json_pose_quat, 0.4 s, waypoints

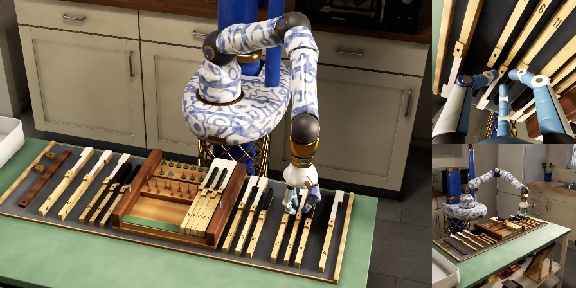R 495 343 67, 0 0 -100, 0 -100 0, 21, tips 0 -19 147, 16 9 147, -16 9 146. Base. Camera 1909 507 1197, -80 -23 -55, -27 96 1
{"arm": {"position": [0.495, 0.343, 0.067], "rotation": [0.000, 1.000, -0.001, 0.001], "gripper": 0.021, "thumb": [0.000, -0.019, 0.147], "index": [0.016, 0.009, 0.147], "middle": [-0.016, 0.009, 0.146]}, "base": [0.000, 0.000, 0.000]}

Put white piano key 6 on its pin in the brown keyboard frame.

{"arm": {"position": [0.496, 0.343, 0.041], "rotation": [-0.004, 1.000, -0.006, -0.001], "gripper": 0.022, "middle": [-0.017, 0.010, 0.147]}}
